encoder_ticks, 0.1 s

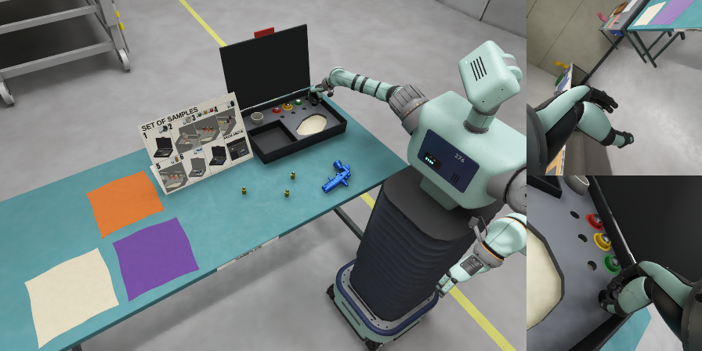R joints -43 36 61 79 75 -61 11, -28 -769 51, -3 -2 -100, 49 -87 0, 19, tips 13 24 104, 18 55 105, 3 56 105. L joints 45 96 -23 144 102 -92 94, 357 271 304, 0 0 -100, -100 0 0, 50, tips 13 -8 105, 18 -71 105, 4 -71 105. Torso joints 320. Base. Camera 969 376 1180, -34 -57 -75, -85 52 0
1557,2455,2740,2947,2903,1353,2168,19,13,24,104,18,55,105,3,56,105,2556,3141,1788,3684,3214,1003,3122,50,13,-8,105,18,-71,105,4,-71,105,320,0,0,2048

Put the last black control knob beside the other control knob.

1557,2455,2740,2947,2903,1353,2168,5,13,26,104,18,54,105,3,55,105,2556,3142,1788,3684,3214,1003,3121,50,13,-8,105,18,-70,105,4,-71,105,320,0,0,2048
